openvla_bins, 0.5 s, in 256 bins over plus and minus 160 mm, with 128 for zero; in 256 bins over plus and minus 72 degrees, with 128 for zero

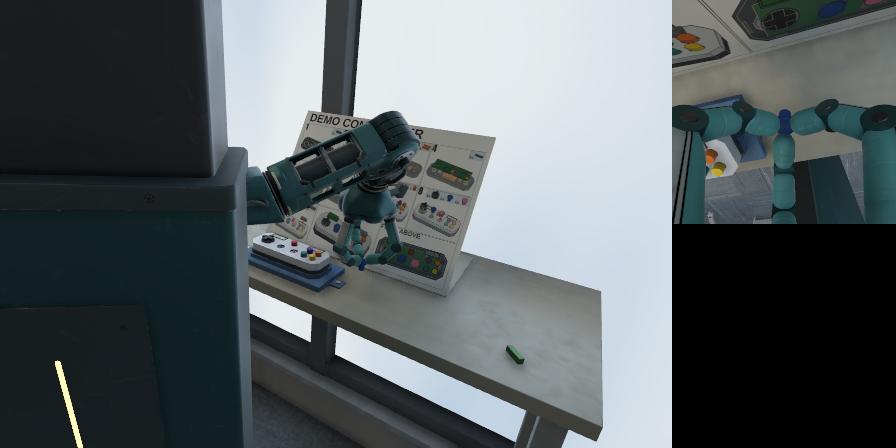R 46 69 703, -6 92 39, 23 39 -89, 12, tips 0 -13 136, 13 8 136, -12 7 137. Base. Camera 376, 6 -92 -38

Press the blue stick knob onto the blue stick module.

54 93 142 128 122 125 0 128 128 128 128 128 128 128 128 128 128 128 128
